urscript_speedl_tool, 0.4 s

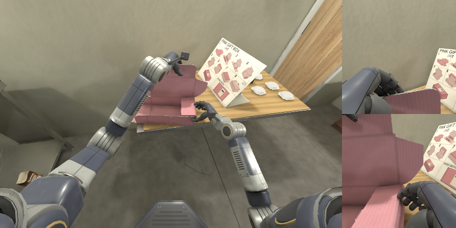R 132 519 464, -63 67 38, 26 -28 93, 77, tips 15 2 124, 23 96 125, 4 91 125, -12 88 122, -28 90 109. L 44 317 565, 50 75 43, 13 43 -89, 40, tips 15 -19 124, 21 -74 126, 4 -74 126, -12 -75 122, -28 -77 109. Base. Head 0 49. Camera 1366, 0 75 66, 100 0 0

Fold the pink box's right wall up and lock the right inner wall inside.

speedl(in_tool([-0.009, -0.005, 0.010, 0.00, 0.00, 0.00]), a=5) # right
rq_move(57) # right
set_thumb([0.000, 0.000, 0.000]) # right
set_index([0.000, 0.000, 0.000]) # right
set_middle([0.000, 0.000, 0.000]) # right
set_ring([0.000, 0.000, 0.000]) # right
set_little([0.000, 0.000, 0.000]) # right
speedl(in_tool([0.000, 0.000, 0.000, 0.00, 0.00, 0.00]), a=5) # left
rq_move(148) # left
set_thumb([0.000, 0.000, 0.000]) # left
set_index([0.000, 0.000, 0.000]) # left
set_middle([0.000, 0.000, 0.000]) # left
set_ring([0.000, 0.000, 0.000]) # left
set_little([0.000, 0.000, 0.003]) # left
set_base([0.000, 0.000, 0.000])
set_head([0.00, 0.00])
